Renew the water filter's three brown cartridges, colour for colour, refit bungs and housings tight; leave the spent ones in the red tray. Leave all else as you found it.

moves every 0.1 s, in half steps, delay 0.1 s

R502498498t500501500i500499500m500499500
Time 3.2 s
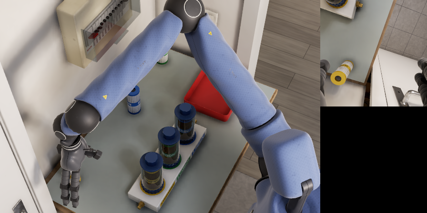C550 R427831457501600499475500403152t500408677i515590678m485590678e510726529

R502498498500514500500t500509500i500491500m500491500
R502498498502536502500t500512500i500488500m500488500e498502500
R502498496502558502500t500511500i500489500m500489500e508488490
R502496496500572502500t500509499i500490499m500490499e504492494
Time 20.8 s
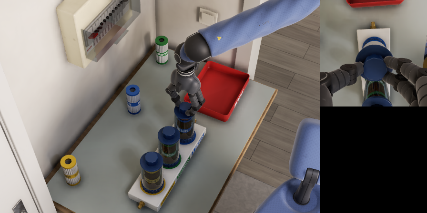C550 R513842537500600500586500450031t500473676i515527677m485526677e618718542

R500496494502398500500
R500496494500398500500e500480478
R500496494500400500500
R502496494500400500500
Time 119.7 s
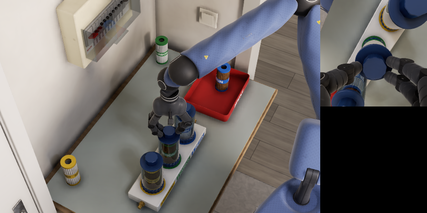C550 R498842511500600500400500503038t500469677i515531678m485529678e599728547

R500498496t500499500i500499500m500496500
Rt500511497i500492498m500492498
Rt500523492i500483495m500484495
Rt500532486i500476491m500477491
R500498496500496500500t500530487i500478492m500479492
R498498496500464500500t500528488m500479493
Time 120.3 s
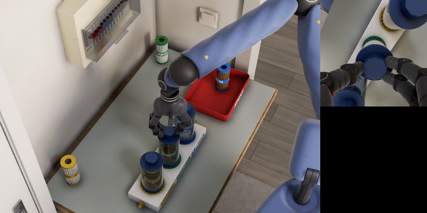C550 R499842510500600500400500503032t500473676i515528678m485526677e599728547

R498498496500424500500t500527489i500478493e504486486
R496498496502402500500m500480493
R496496496502398500500i500479493
R496498496500400498500e502480482
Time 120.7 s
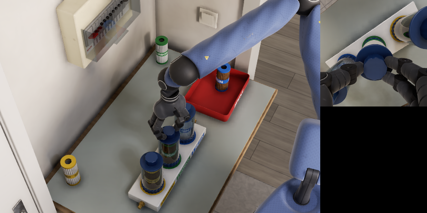C550 R498842511500600500412500452032t500472676i515528678m485526677e599725545

R496498496500400498500
R496496494502398500500e502478476
R498498494502398500500
R498498494502398500500e500478476
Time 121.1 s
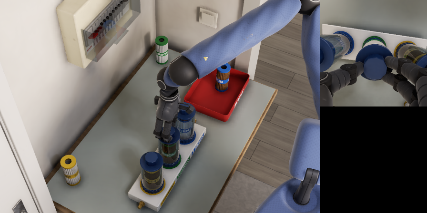C550 R498842511500600500467500406032t500472676i515528678m485526677e599721540

R498498494502400498500
R498496494502400498500e499478474
R498498494500400500500
R498498494500398500500e501478474
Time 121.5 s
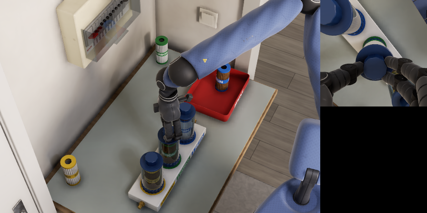C550 R497842510500600500538500408032t500472676i515528678m485526677e599716535

R500498494502398500500
R500498492502400500500
R500498494502400500500e501480472
R500498494502400500500
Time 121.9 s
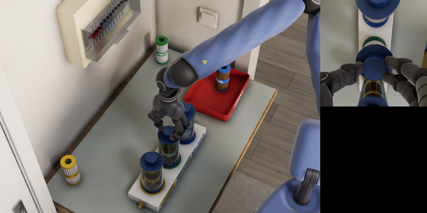C550 R497842510500600500590500457032t500473676i515528678m485526677e599711529

R502498494502400500500e501478468
R502498494500398500500
R502498496500398500500
R502498496500400500500e499480468
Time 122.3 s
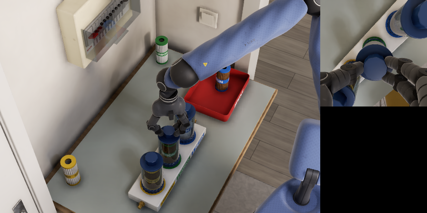C550 R498842509500600500596500529032t500473676i515528678m485526677e600706522

R502498496502400500500
R502498496502400500500
R502498498500400500500e499484470
R502498498500398500500
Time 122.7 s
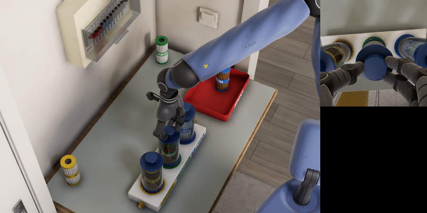C550 R498842509500600500553500585032t500473676i515529678m485526677e599702515

R500498498502398500500
R500498498502422500500
R500498498500460500500
hold
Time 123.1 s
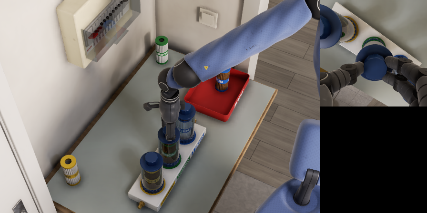C550 R499841509500600500493500600032t500473676i515529678m485526677e599699508

hold
hold
R498498496502502500500t500514495i500489497m500490497
R498498496502504500500t500499500i500499500m500499500e498510516
R498498496500504500500t500498500i500501500m500501500e503516530
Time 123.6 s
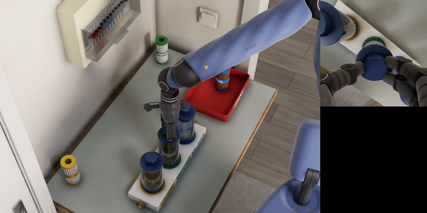C550 R499841509500600500492500600032t500473676i515529678m485526677e599698508

R498498498500510500500t500497500i500502500m500502500e503518534
R498498496500544500500t500497500i500504500m500503500e501518534
R498498494500580500500t500495500i500505500m500505500
R498498496500598500500i500503500m500505500e501520538
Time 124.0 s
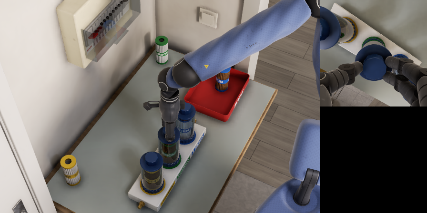C550 R498841510500600500506500600038t500469676i515531678m485529678e600701514

R498496496500602502500m500504500
R498498496500602502500e499522536
R498498496500600500500
R496498498500600500500e497524534
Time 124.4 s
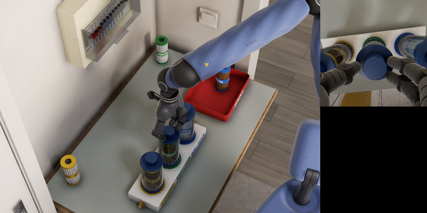C550 R498841509500600500571500571047t500465676i515534678m485534678e600706521

R496498498500600500500
R498498498500600502500e499522532
R498498498500600502500
R498498498500600500500e497522530
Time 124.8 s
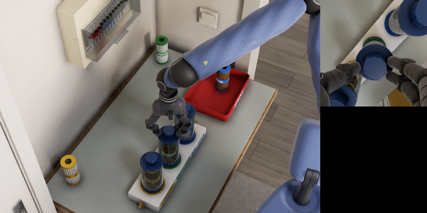C550 R498841510500600500600500506047t500465676i515534678m485534678e600710528

R498500500498602500500
R500498500500602500500e499524528
R500498500500600500500
R500498496500600500500e496522524
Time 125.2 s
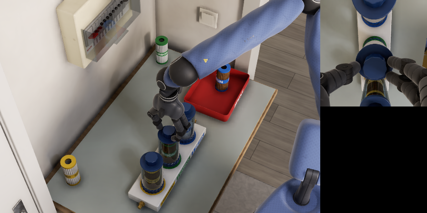C550 R498841510500600500578500437047t500465676i515534678m485534678e600715534

R500498498500600500500
R502498498500600500500e499522526
R502498498500600500500
R502500498500600500500e499524526
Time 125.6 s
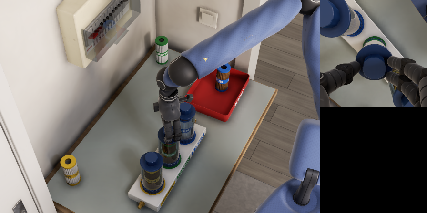C550 R498841510500600500517500401047t500465676i515534678m485534678e599720539

R500498498500602502500
R500498498500602502500e498522524
R502498496500600500500e498512512
R502498496500596500500e500506506
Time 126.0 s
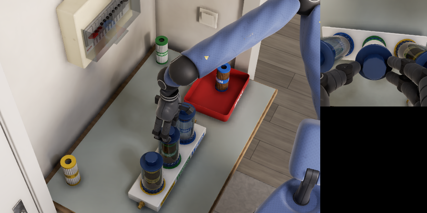C550 R498841511499600500446500416047t500465676i515534678m485534678e599724544

R502498494500594500500e500512510
R502498496498594500500
R500498496498598500500e498524522
R500500498500574500500
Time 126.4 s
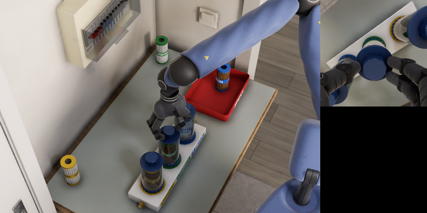C550 R499841510500600500405500470047t500465676i515534678m485534678e599727546

R500498496502536500500
hold
hold
Rt500501500i500499500
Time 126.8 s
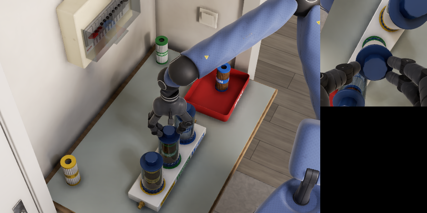C550 R499841510500600501400500504047t500465676i515534678m485534678e598728547

Rt500509500i500495500m500491500
Rt500510500m500490500
Rt500505500i500495500m500496500
Rt500499500i500495500m500501500
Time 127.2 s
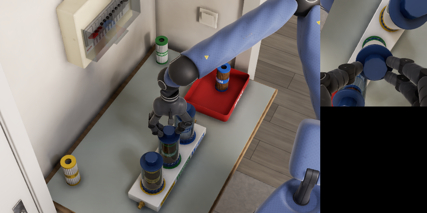C550 R499841510500600501400500503037t500471677i515531678m485529678e598728547

Rt500508498i500494499m500495499
Rt500520493i500486496m500485496
Rt500524491i500484495m500482495
Ri500484495
R498496496500474500500t500523492i500483495m500483495
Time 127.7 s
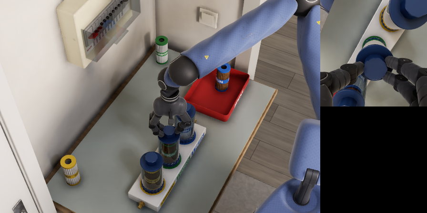C550 R499841510500600501400500503033t500473676i515529678m485527678e598728547

R498496496500436500500t500524491i500481494m500481494e504488492
R498496498500408500500t500526489i500480493m500480493
R496496496500400500500t500527489e504480482
R496496496500398498500t500526490i500481494
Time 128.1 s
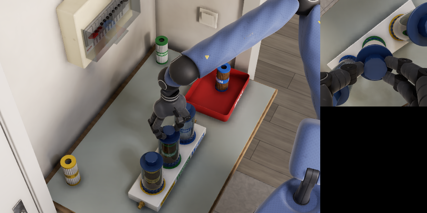C550 R499841511500600500410500457032t500473676i515528678m485526678e599726546

R496496496502398498500m500481494e500480478
R496498496502398500500
R496498494502400500500e502478480
R496498494500400500500
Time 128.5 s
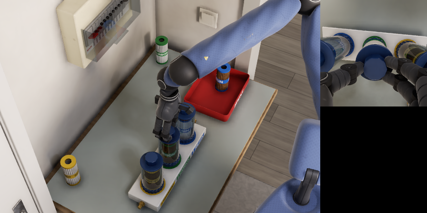C550 R498841511500600500462500407032t500473676i515528678m485526678e600722542

R496498494500400498500e499478474
R498498494502398498500
R498498492502398500500t500525490i500482494m500482494e501478474
R498498492500400500500e502478476
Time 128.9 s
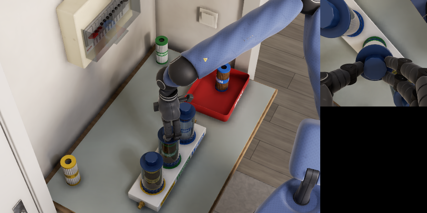C550 R498841510500600500534500406032t500472676i515528678m485526677e599717536

R498498492500400500500
R500498492502398500500
R500498492502398500500e499478472
R500498492502400500500e499476468
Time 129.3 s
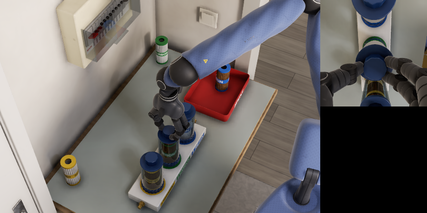C550 R497841510500600500588500452032t500472676i515528678m485526677e600713531

R500498492502400500500e501480470
R502498494502398500500e501482472
R502498494500398500500
R502498494500400498500e499480472
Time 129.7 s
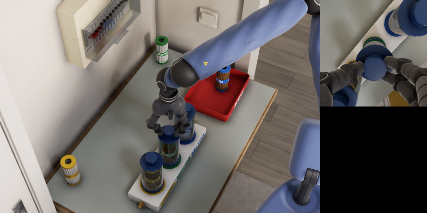C550 R498841510500600500597500523032t500473676i515528678m485526677e600707524

R502498494502400500500
R502498494502400500500
R502498496500398500500e499482468
R502498498500398498500
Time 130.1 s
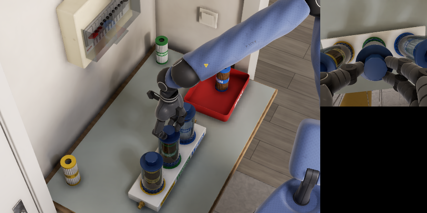C550 R498841509500600500557500582032t500473676i515529678m485527677e600703517

R502496498502400500500
R502498498500412500500t500526490i500480494m500481494e499486472
R500498498500448500500
hold
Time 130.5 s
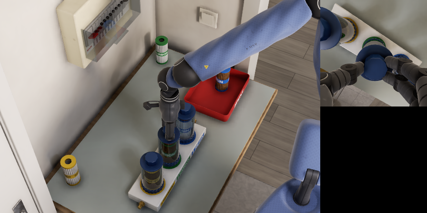C550 R499841509500600500494500600032t500473676i515528678m485527678e600699510

hold
Rt500523491i500482494m500482494e502508516
R500498498500502500500t500510497i500492498m500492498e503512526
R500498498500504500500t500499500i500501500m500501500e503514530
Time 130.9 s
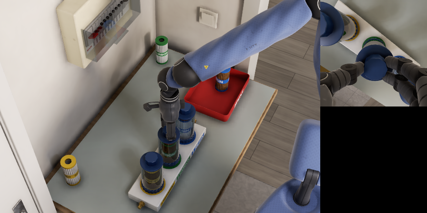C550 R499841509500600500492500600032t500473676i515529678m485527678e599699509

R500496496500512500500t500498500i500502500m500502500e503516530
R498496496500544500500t500498500i500503500m500503500
R498498496500580500500t500497500i500504500m500504500
R498498496500598502500t500494500i500505500m500505500
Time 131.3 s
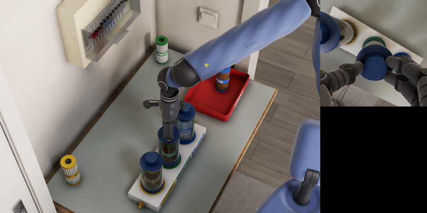C550 R498841509500600500514500599038t500470676i515531678m485530678e600702515

R498498496500602502500i500502500m500504500e499520534
R498498496500602500500
R496498496500600500500t500499500
R496500496500600500500e495526534
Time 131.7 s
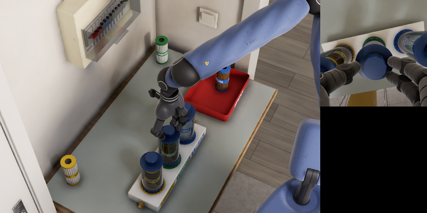C550 R498841509500600500577500564047t500464677i515534678m485534678e601706522

R498498500500600500500
R498498498500600500500e497522530
R498498498500600500500
R498498498500602500500e497524530
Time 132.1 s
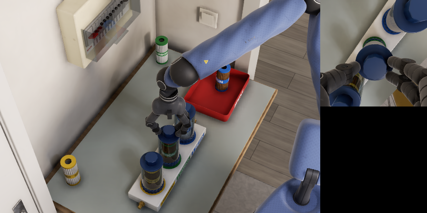C550 R498841510500600500600500497047t500464677i515534678m485534678e600711529

R500498498500602500500
R500498498500600500500e499522528
R500500498500600500500
R500498500500600500500e497522526
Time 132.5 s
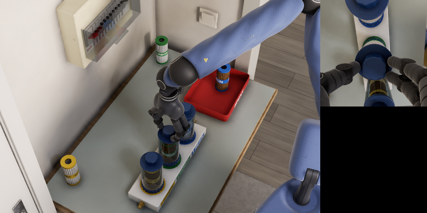C550 R498841510500600500572500431047t500464677i515534678m485534678e600716535

R500498500500600502500
R500498498500600502500e498524524
R502500498500600500500
R502498498500600500500e494524522
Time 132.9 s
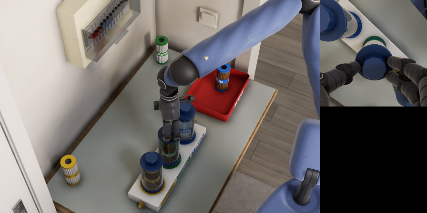C550 R498841510500600500508500400047t500464677i515534678m485534678e600721540

R500498498500600500500
R500498496500596500500e498512512
R502498496500594500500e502504506
R502496494500596502500e502508510
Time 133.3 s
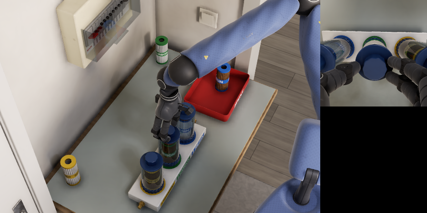C550 R498841511500600500441500420047t500464677i515534678m485534678e599725544

R502498496500598502500
R502500498498600500500e496524522
R502500498498600500500
R500496496500576500500
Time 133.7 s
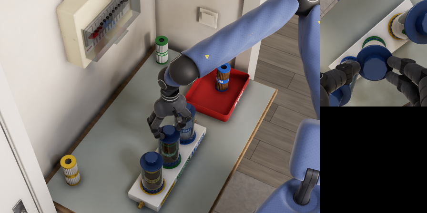C550 R499841510500600500402500478047t500464677i515534678m485534678e599727547

R500498496500536500500
hold
R500498496
Rt500501500i500499500
Rt500509500i500495500m500491500
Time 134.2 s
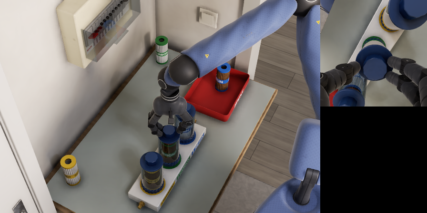C550 R499841510500600500400500503047t500464677i515534678m485534678e599730549

Rt500510500m500490500
Rt500505500i500495500m500495500
Rt500499500i500495500m500501500
Rt500499500i500495500
Rt500509497i500495498m500493498
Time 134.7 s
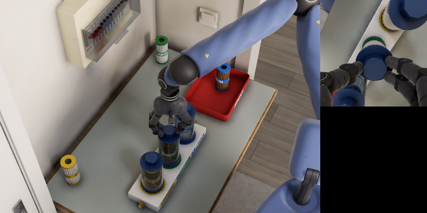C550 R499841510500600500400500503037t500470677i515529679m485530678e599730549

Rt500520494i500487496m500484496
Rt500520493i500486495
R498498498500476500500t500520493i500485495m500484495e502494494
R498498498500436500500t500520493i500484495m500483495
R498496498502408500500t500521492
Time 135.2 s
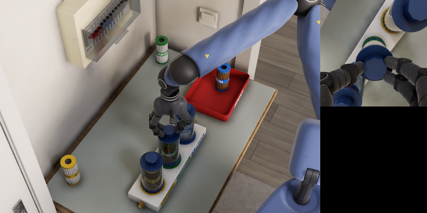C550 R499841510500600500400500491032t500473676i515528678m485527678e599729548

R496496498502400500500t500523491i500483494m500482494e502480482
R496498498502400498500t500525489i500480493m500480493
R496498496500398498500t500525490i500481494e502478480
R496498496500398498500
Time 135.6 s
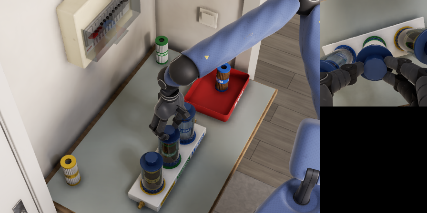C550 R498841511500600500431500428032t500473676i515527677m485527678e599725544

R496498496500398500500t500526490e504480478
R496496496502400500500
R496496494502400500500
R496498494502400500500e500480478
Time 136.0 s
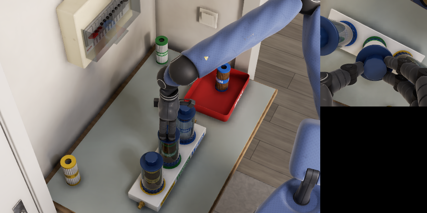C550 R498841511500600500497500400032t500473676i515527677m485527677e600720540

R496498494500398500500
R498496492500398498500e501478474
R498498492502400498500e501476472
R498498492502400500500e501476472
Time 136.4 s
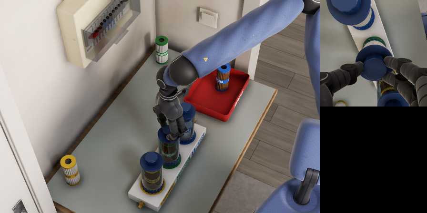C550 R498841510500600500565500424032t500473676i515527678m485527677e600716535

R500498492500398500500e504480476
R500498492500398500500e501480474
R500498492502400500500e501480472
R500498492502400500500e501480474
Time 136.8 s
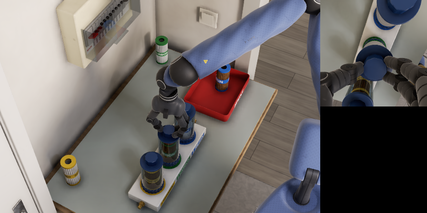C550 R498841510500600500599500487032t500473676i515527678m485527677e600711528

R502498494500398500500e501482472
R502498494500398500500
R502498494502400500500t500524490i500482494m500481494
R502498494502400500500e499480470
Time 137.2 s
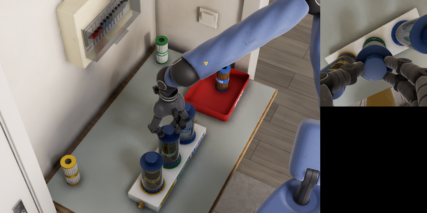C550 R498840509500600500582500557032t500473676i515527678m485527677e600706522

R504498496500400498500
R504498496500398498500
R502498498500398500500e499482466
R502496498502412500500t500525490i500481494m500480494
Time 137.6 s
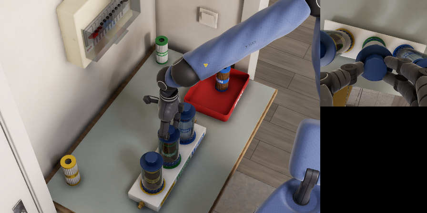C550 R498840509500600500523500597032t500473676i515528678m485527678e600702515

R502492498502448500500e502496494
R500490498e506508516
hold
hold
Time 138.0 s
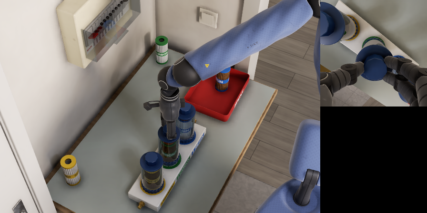C550 R499839510500600500491500600032t500473676i515528678m485527678e601700512

hold
R498464494500508500500e516508524
R500430494500514500500e531516541
R502400498500518500500e539508531
